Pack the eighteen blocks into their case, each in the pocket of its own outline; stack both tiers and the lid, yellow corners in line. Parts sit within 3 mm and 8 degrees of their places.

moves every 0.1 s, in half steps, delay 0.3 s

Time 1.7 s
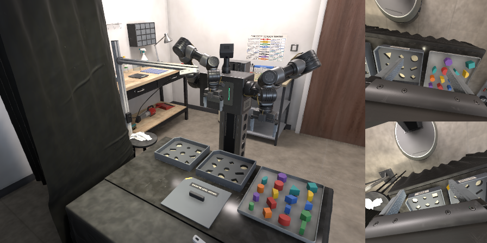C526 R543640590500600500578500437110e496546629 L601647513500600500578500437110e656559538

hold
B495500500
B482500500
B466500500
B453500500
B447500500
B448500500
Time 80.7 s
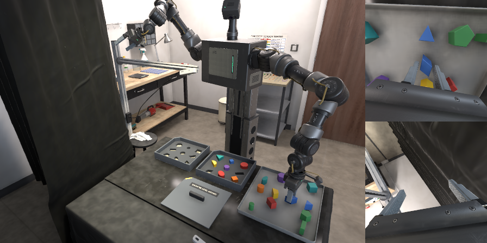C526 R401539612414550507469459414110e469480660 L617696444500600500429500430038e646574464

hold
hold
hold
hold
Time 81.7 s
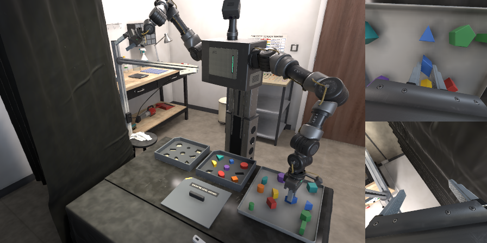C526 R401539612414550507469459414110e469480660 L617696444500600500429500430025e646575464

L428442547500488500500
L411466555502486500500
L401486560502486500500e435508474
L398492562502486498500
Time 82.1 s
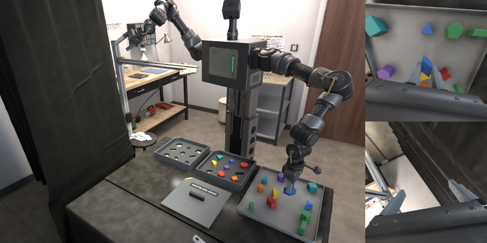C526 R402539612413550507469459414110e469480660 L613683447499600500431499428025e651568465

L400496564500486500500
L400498566500486500500
L402500564500486500500
L398500564500486500500
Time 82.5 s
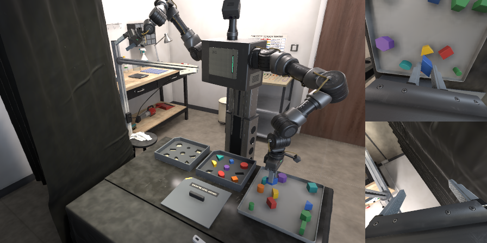C526 R401539612414550507469459414110e469480660 L595678458500600500438500421025e641569461

L400500562502486500500e393520491
L400500562502486500500e387516495
L402498562500486500500
L402498564500486500500
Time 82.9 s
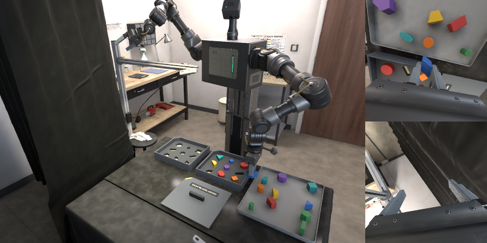C526 R402539612414550507469459414110e469480660 L575678471500600500446500416025e623574458

L402498564500486500500
L400500564500486500500
L400504564500486500500e387516531
L405510560500486500500
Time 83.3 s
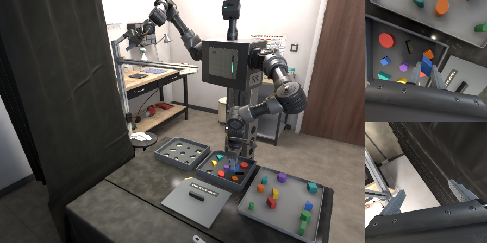C526 R401539612414550507469459414110e469480660 L555678483500600500455500411025e601577458

L423526550500488502500
L445542536500492502500
L474546517
L490540505
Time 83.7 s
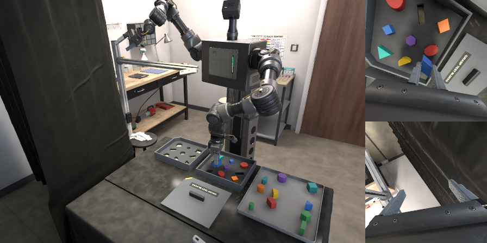C526 R401539612414550507469459414110e469481660 L535679496500600500464500407025e579581464

L500530500
L500520500500500500500
L500508500
hold
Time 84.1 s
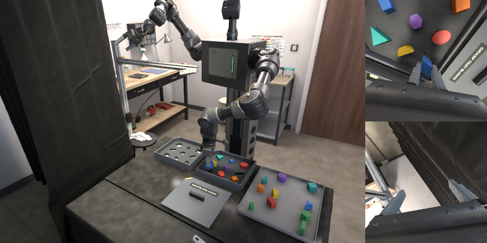C526 R401539612414550507469459414110e469481661 L528687501500600500467500406025e571588470

hold
hold
hold
L500508498500498500500
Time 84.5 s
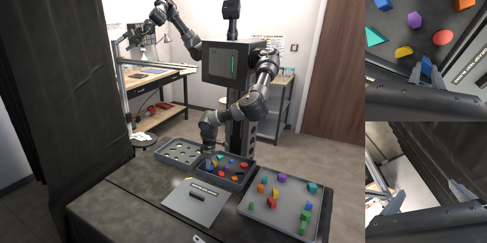C526 R401539612414550507469459414110e469481661 L528690501500600500467500406025e571590470

L498514498
L498520500
L500520500
L502522500
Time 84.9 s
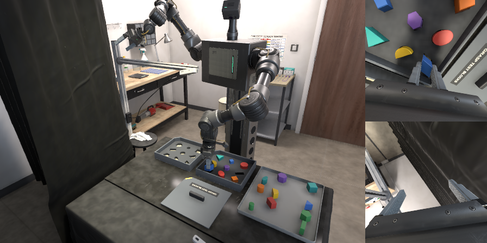C526 R401539612414550507469459414110e469481661 L528690501500600500468500405025e571590470

L500520500
L500514500
hold
hold
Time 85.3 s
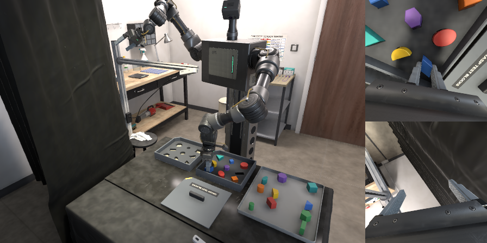C526 R401539612414550507469459414110e469481661 L528694501500600500468500405025e571593472

L500500500500500500510
hold
hold
hold
L500496500
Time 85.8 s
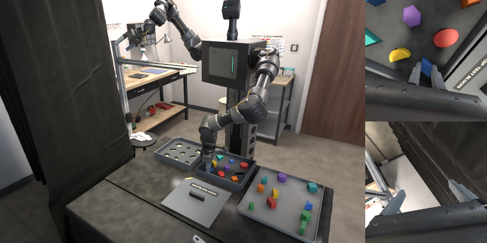C526 R401539612414550507469459414110e469481661 L528696501500600500468500405025e571594472

L500470500500498500500e497478492
L504442496500496500500e504460481
L523428474500486500500e529450467
L547438449500474500500e560456458
